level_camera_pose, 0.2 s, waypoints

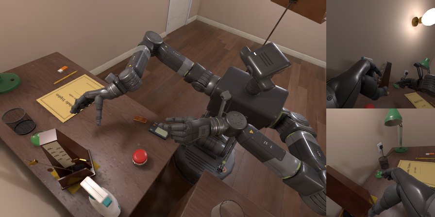R -237 514 368, -31 64 -70, -92 0 40, 96, tips 15 -12 123, 21 105 124, 4 107 125, -13 107 122, -28 105 102. L 61 421 299, -86 36 36, 50 41 77, 20, tips 15 -22 124, 15 -71 125, 6 -43 74, -10 -40 66, -21 -39 60. Camera 1451, 9 76 65, 99 -12 0
R441629342469564430408500540096t500500500i500500500m500500500r500500500l500500500 L515605325414536536550541577020t500500500i500500500m500500500r500500500l500500500

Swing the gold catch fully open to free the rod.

done
